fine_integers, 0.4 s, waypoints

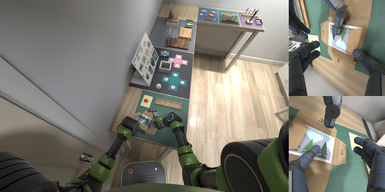R 481 -70 44, 66 57 -50, 73 -32 61, 72, tips 0 -45 146, 12 44 147, -12 44 147. L 434 -3 54, 56 -39 -73, -60 42 -68, 71, tips 0 44 146, 12 -44 147, -12 -44 147. Base. Camera 98 -6 956, 53 -4 -85, -8 -100 0
48056,-6990,4380,19846,18182,15632,7224,0,-4510,14562,1151,4424,14669,-1152,4424,14664,43433,-315,5420,-12204,23442,-9232,7088,0,4372,14559,1152,-4427,14660,-1151,-4427,14660,0,0,0

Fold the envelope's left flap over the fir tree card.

47824,-6904,3564,19754,18206,15498,9268,0,-6494,14271,1151,4476,14668,-1152,4477,14663,43923,-628,5846,-12201,23434,-9263,6939,0,4265,14558,1151,-4385,14676,-1151,-4385,14676,6,-1,0
